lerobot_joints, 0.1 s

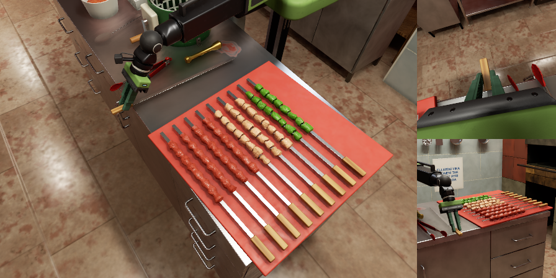R joints 84 252 -5 -56 9, 126 -914 37, -2 -57 -82, -100 3 0, 19. Torso joints 647. Camera 889 -1061 888, -46 31 -83, 57 82 -1
{"j1.pos": 84.0, "j2.pos": 252.1, "j3.pos": -5.5, "j4.pos": -55.6, "j5.pos": 9.4, "grip.pos": 17, "t1.pos": 647.2}

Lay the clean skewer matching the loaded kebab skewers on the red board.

{"j1.pos": 84.0, "j2.pos": 249.2, "j3.pos": -5.6, "j4.pos": -54.9, "j5.pos": 9.5, "grip.pos": 0, "t1.pos": 675.2}
